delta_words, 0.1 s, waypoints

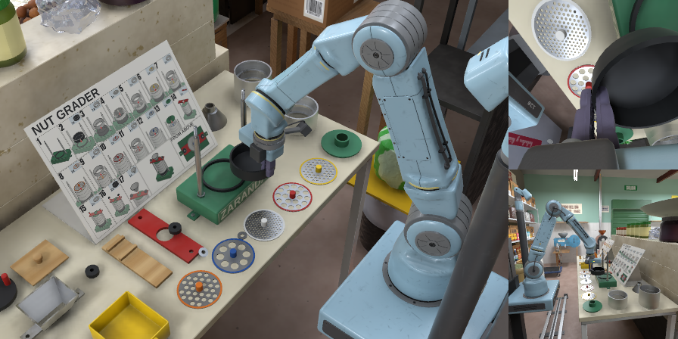R 31 975 990, 0 100 0, -68 0 73, 3. Base. Camera 1091, 0 70 71, 100 0 0

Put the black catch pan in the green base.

R left 28 down 1 tipaway 0 close 3 B500500500
